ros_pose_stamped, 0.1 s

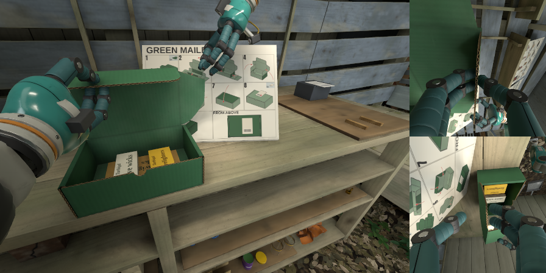R 605 -186 1006, -1 58 -82, -100 1 2, 36, tips 0 -27 146, 12 26 147, -12 26 147. L 527 46 996, 96 -25 13, -14 1 99, 0, tips 0 6 145, 12 -8 145, -12 -8 147. Base. Head -20 30. Camera 193 -31 1059, 81 -30 -50, -34 -94 0
right_pose: {position: {x: 0.6049, y: -0.1859, z: 1.0063}, orientation: {x: -0.668, y: 0.680, z: 0.219, w: 0.208}}
right_gripper: {position: 0.0356}
right_thumb: {thumb_x: 0.0000, thumb_y: -0.0268, thumb_z: 0.1456}
right_index: {index_x: 0.0115, index_y: 0.0257, index_z: 0.1465}
right_middle: {middle_x: -0.0115, middle_y: 0.0261, middle_z: 0.1465}
left_pose: {position: {x: 0.5265, y: 0.0462, z: 0.9955}, orientation: {x: 0.526, y: 0.395, z: 0.470, w: 0.589}}
left_gripper: {position: 0.0000}
left_thumb: {thumb_x: 0.0000, thumb_y: 0.0062, thumb_z: 0.1446}
left_index: {index_x: 0.0115, index_y: -0.0083, index_z: 0.1454}
left_middle: {middle_x: -0.0115, middle_y: -0.0082, middle_z: 0.1466}
base: {forward: 0.0000, left: 0.0000, turn_left: 0.000}
head: {pan: -0.349, tilt: 0.526}

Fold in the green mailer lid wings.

right_pose: {position: {x: 0.6055, y: -0.1858, z: 1.0069}, orientation: {x: -0.668, y: 0.680, z: 0.219, w: 0.208}}
right_gripper: {position: 0.0358}
right_thumb: {thumb_x: 0.0000, thumb_y: -0.0272, thumb_z: 0.1460}
right_index: {index_x: 0.0115, index_y: 0.0254, index_z: 0.1464}
right_middle: {middle_x: -0.0115, middle_y: 0.0256, middle_z: 0.1465}
left_pose: {position: {x: 0.5278, y: 0.0469, z: 0.9904}, orientation: {x: 0.525, y: 0.397, z: 0.472, w: 0.586}}
left_thumb: {thumb_x: 0.0000, thumb_y: -0.0123, thumb_z: 0.1345}
left_index: {index_x: 0.0115, index_y: 0.0028, index_z: 0.1405}
left_middle: {middle_x: -0.0115, middle_y: 0.0062, middle_z: 0.1400}
